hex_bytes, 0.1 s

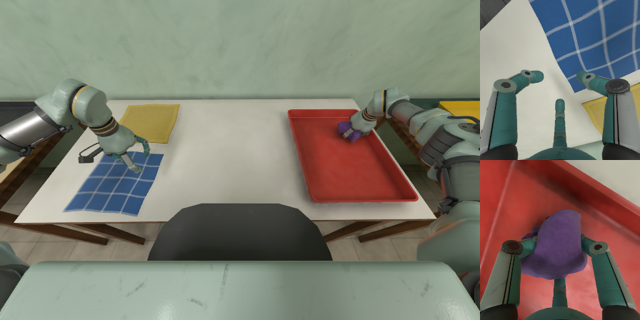R 533 553 552, 16 94 30, 3 30 -95, 27, tips 0 -26 147, 17 8 147, -17 9 148. L -360 457 320, 0 100 0, -100 0 0, 60, tips 0 38 147, 33 -19 146, -33 -19 147. Base. Head 0 54. Camera 587, 0 82 58, 100 0 0

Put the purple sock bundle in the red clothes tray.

7FF7FF7F1800800800EAC8007DB80E81B8108097E581480980080080080080080093E800800800800800800800800800800800800800800
